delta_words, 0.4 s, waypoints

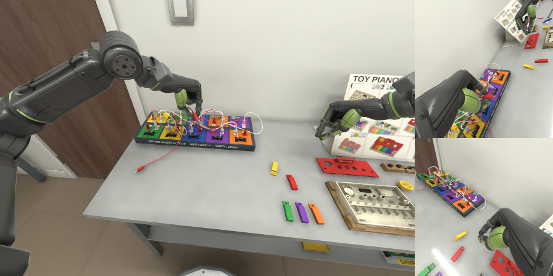R 327 292 338, -36 93 -8, -22 0 98, 0, tips 14 40 124, 18 52 126, 7 44 68, -10 41 61, -21 40 55. L -37 253 386, 19 98 4, -71 17 -69, 0, tips 14 -35 124, 16 -56 126, 7 -45 63, -11 -43 57, -22 -42 51. Base. Head 6 42. Camera 466, 0 67 74, 100 0 0

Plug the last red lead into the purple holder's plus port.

R right 1 down 13 away 1 tipaway 0t501503499i500497499m500500500r500500500l501500499 L right 26 down 35 away 54 tipaway 16 cw 23 tipleft 8 close 1t503485495i503517494m500500499r500500499l501500500 B500500500
